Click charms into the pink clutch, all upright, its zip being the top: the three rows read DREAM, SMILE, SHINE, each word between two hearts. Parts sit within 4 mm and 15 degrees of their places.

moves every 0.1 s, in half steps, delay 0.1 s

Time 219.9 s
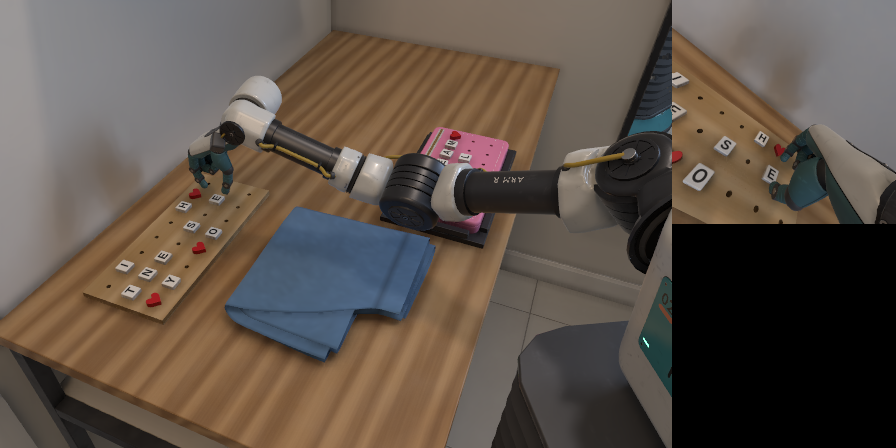C541 R438669469499600500407499538019t515523625i515570626m506543574r490540566l479539560e531636422

R504526498
R502516497
R502508497
R502500497t500501500
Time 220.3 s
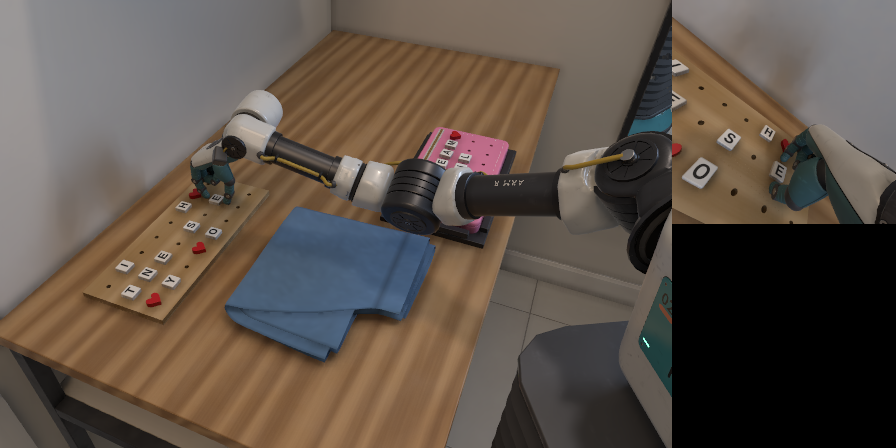C541 R438673469499600500407499538019t515523625i515570626m506543574r490540566l479539560e531637422

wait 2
R504498498t500506500i500494500
hold
Rt500507500i500494500
Rt500507500i500494500
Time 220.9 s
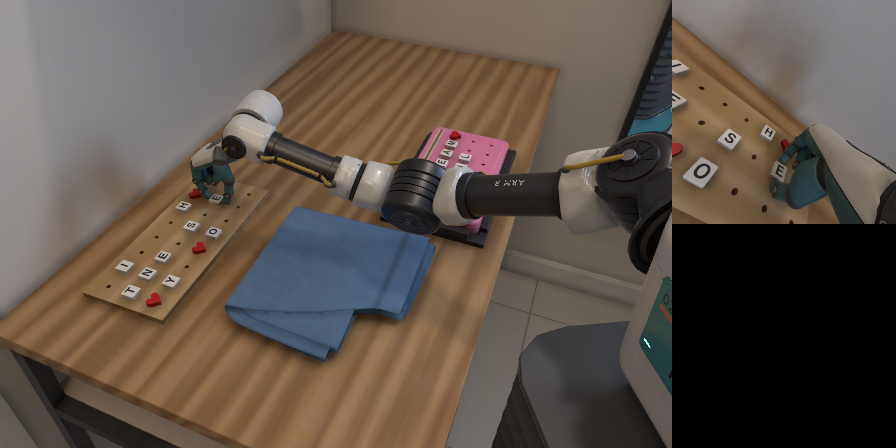C541 R438673469499600500407499538013t515526625i515566626m506543574r490540566l479539560e531637422

R501498498t500507500i500494500
Rt500504499i500497499
R502498497t501508497i501493497m500500499r500500499l500500499
R504496498t501512496i502490496m500500497r500500497l501500497
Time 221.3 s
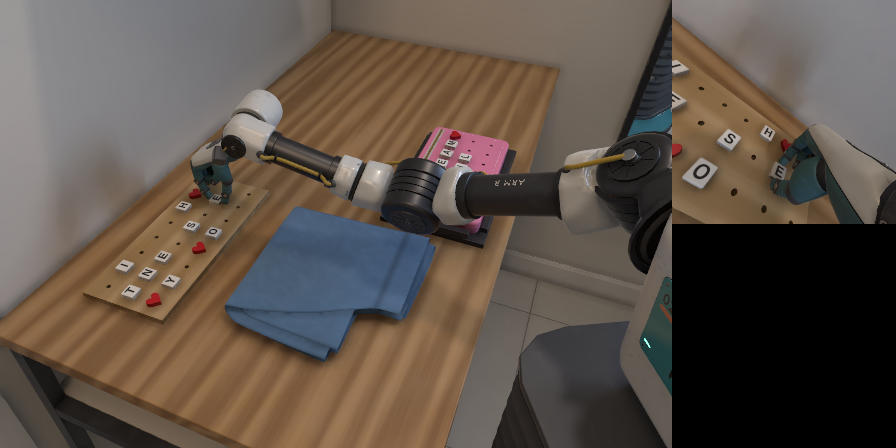C541 R438673469499600500407499538011t515528626i515563626m506543574r490540566l479539560e531637422

R504488498
R504478498i501491498m500500497r500500497l501501497
R502464497m500500497r500500497l501501497
R504452498t501510498m500500497
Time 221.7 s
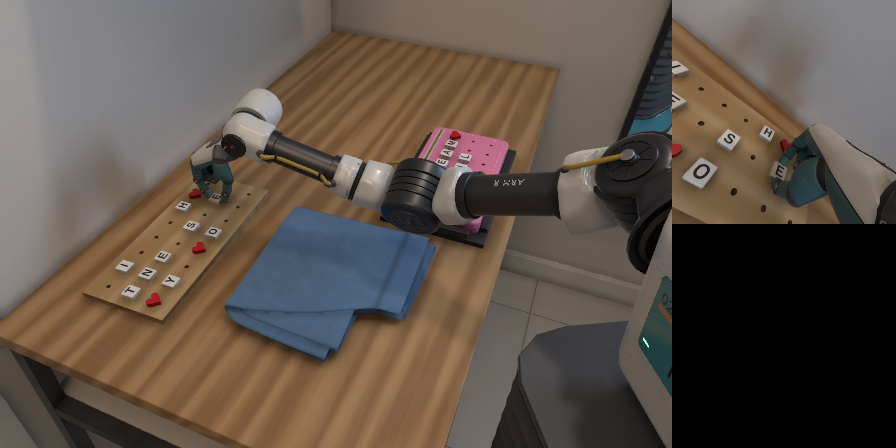C541 R438672469499600500407499538009t515529625i515563625m506543571r490540563l479539557e531637422

R512442507502496501500m500500497r500500497l500500498
R524440518500494500500
R539446531500490500500m500500497r500501497l500500498
R549454538500486500500
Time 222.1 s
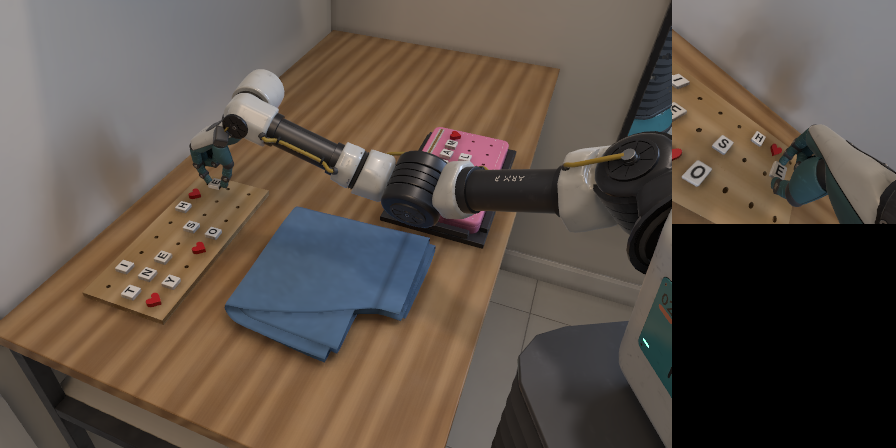C541 R440662470499600501407499536009t515529625i515564626m507544568r490540560l479540554e532634425

R560466547500482500500m500500497r500501498l500501498
R564472552500482500500
R562484551500482500500m500501498r500501498
R555490543500484500500
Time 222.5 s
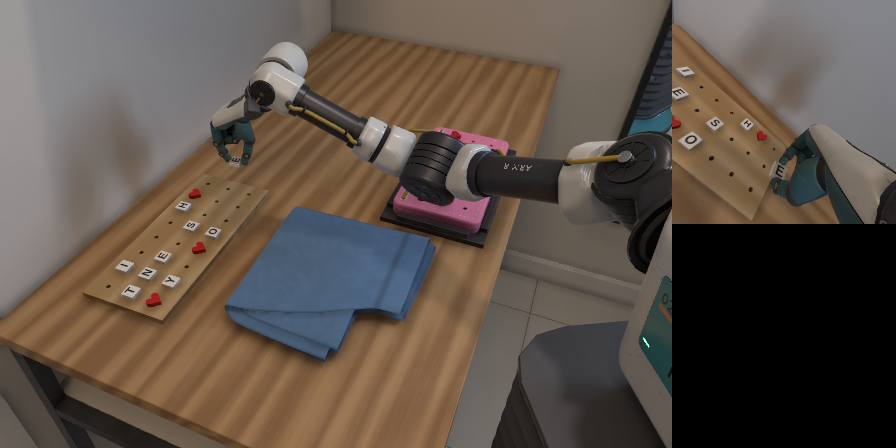C541 R450656479499600501403499526009t515529625i515564626m507544565r490541558l478541552e541632436

R545496533500486500500
R534494525499490502500m500501499r499502499l500501499
R521496513
hold
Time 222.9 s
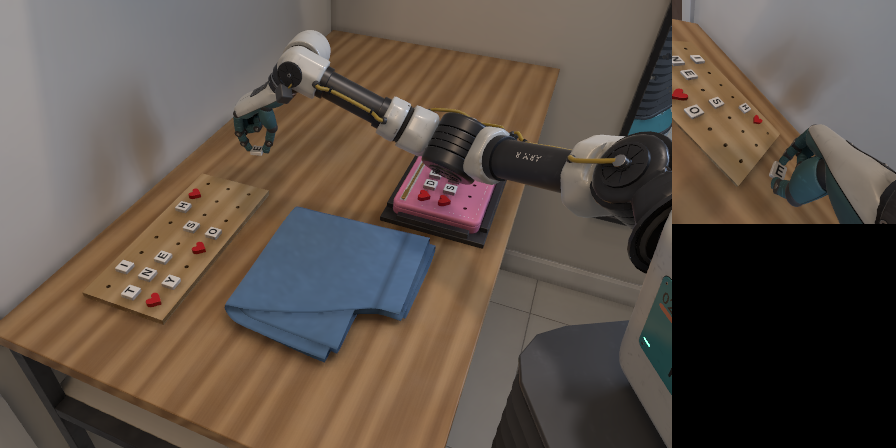C541 R459655487499600500401499516010t515529625i515564626m507545563r490543556l478541551e551628445

hold
hold
hold
B494501497
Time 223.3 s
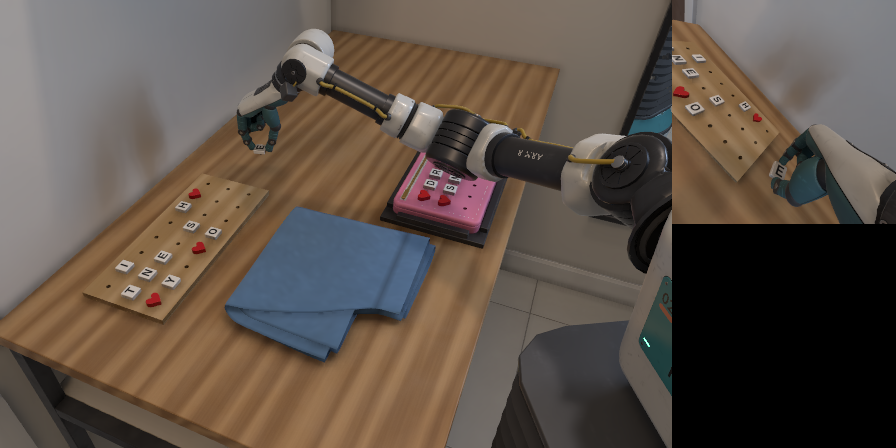C541 R460655487499600500401499516010t515529625i515564626m507545563r490543556l478542551e551628445

B483504491
R510492497500500500500 B470506484
B459509477
B449511472
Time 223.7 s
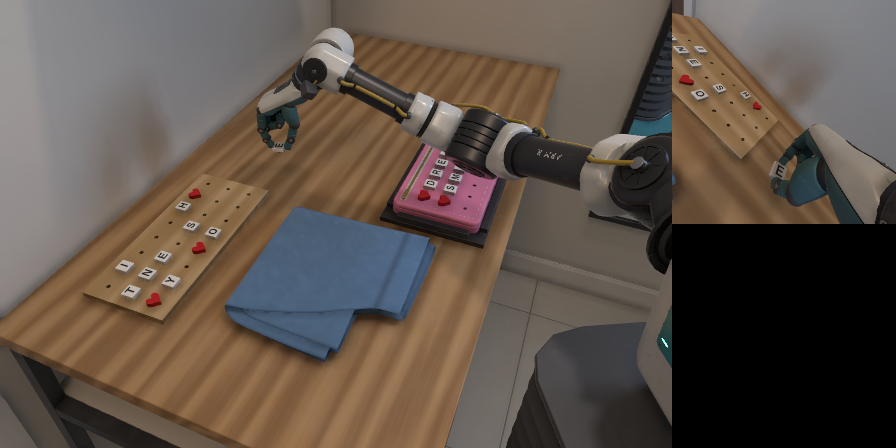C541 R477655492499600500402499520010t515529625i515564626m507545563r490543556l478542551e568627447

B442513468
R504496495 B439513467
B438514466
B437514465
